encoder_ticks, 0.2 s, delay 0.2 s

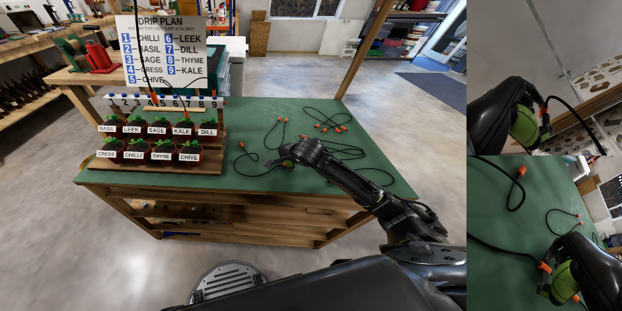R joints 22 51 -27 126 24 -93 36, 439 -307 -1, -1 -26 -97, 100 -3 0, 6, tips 14 31 106, 18 59 108, 7 45 63, -10 43 56, -22 42 51. L joints 141 35 -93 77 23 -25 89, 540 114 768, 92 -39 -1, -1 0 -100, 2, tips 18 -34 106, 18 -56 108, 6 -45 63, -11 -43 56, -22 -42 50. Torso joints 375. Base. Camera 99 -17 493, 65 -14 -74, -21 -98 0
2298,2632,1742,3486,2324,995,2463,6,14,31,106,18,59,108,7,45,63,-10,43,56,-22,42,51,3656,2450,992,2929,2308,1763,3058,2,18,-34,106,18,-56,108,6,-45,63,-11,-43,56,-22,-42,50,375,0,0,2048

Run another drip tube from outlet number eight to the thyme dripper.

2332,2634,1756,3503,2357,953,2455,21,16,22,106,16,72,107,6,44,73,-10,41,63,-21,41,56,3621,2408,1020,2928,2255,1732,3091,0,19,-38,104,20,-50,104,6,-45,63,-11,-43,56,-22,-42,51,376,0,0,2048
